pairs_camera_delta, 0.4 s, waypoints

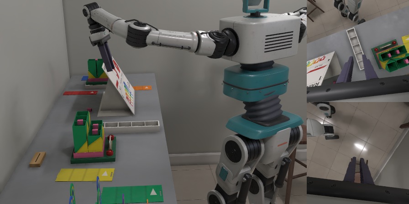R 523 -180 2106, 1 94 34, -35 -31 88, 13. L -192 -153 1661, 27 92 29, -16 34 -93, 30. Base. Camera 719, -2 -94 -34

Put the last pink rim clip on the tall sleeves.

R: position x=+0 y=+0 z=+1 rotation rx=-0.1 ry=+0.0 rz=-0.1 | L: position x=-1 y=+0 z=+1 rotation rx=-0.1 ry=+0.1 rz=-0.1 | base forward=+95 left=+0 turn_left=+0.1
